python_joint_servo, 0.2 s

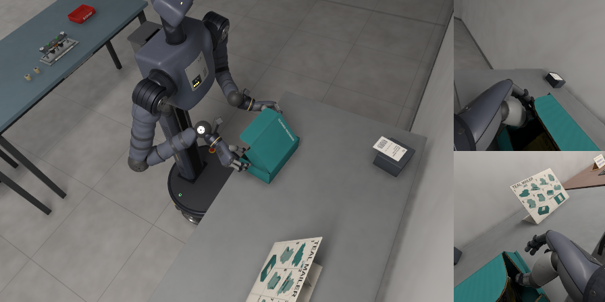R joints -15 26 -37 139 -42 -72 124, 410 -145 129, 71 44 -55, 53 -85 0, 49, tips 17 8 125, 24 71 125, 6 72 125, -10 40 66, -21 39 60. L joints -13 15 -41 128 -58 -70 135, 436 108 123, 83 -37 -42, -41 -91 0, 0, tips 16 -37 124, 24 -50 124, 7 -49 123, -10 -43 56, -22 -42 51. Torso joints 749. Base. Camera 805 -760 1255, -36 45 -82, 86 51 -10
right.servo_j([-0.270, 0.462, -0.644, 2.429, -0.725, -1.262, 2.171])
right.gripper.move(0.049)
right.move_thumb(0.017, 0.008, 0.125)
right.move_index(0.024, 0.071, 0.125)
right.move_middle(0.006, 0.072, 0.125)
right.move_ring(-0.010, 0.040, 0.066)
right.move_little(-0.021, 0.039, 0.060)
left.servo_j([-0.230, 0.259, -0.724, 2.238, -1.008, -1.220, 2.363])
left.gripper.move(0.000)
left.move_thumb(0.016, -0.037, 0.124)
left.move_index(0.024, -0.050, 0.124)
left.move_middle(0.007, -0.049, 0.123)
left.move_ring(-0.010, -0.043, 0.056)
left.move_little(-0.022, -0.042, 0.051)
torso.move(0.749)
base.move(0.000, 0.000, 0.000)

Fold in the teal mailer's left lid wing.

right.servo_j([-0.191, 0.604, -0.539, 2.482, -0.411, -1.299, 2.025])
right.gripper.move(0.046)
right.move_thumb(0.014, 0.015, 0.124)
right.move_index(0.024, 0.080, 0.125)
right.move_middle(0.006, 0.079, 0.125)
left.servo_j([-0.229, 0.268, -0.715, 2.237, -0.996, -1.220, 2.361])
left.move_thumb(0.014, -0.072, 0.106)
left.move_index(0.020, -0.040, 0.119)
left.move_middle(0.005, -0.039, 0.118)
left.move_ring(-0.011, -0.043, 0.056)
left.move_little(-0.021, -0.042, 0.051)
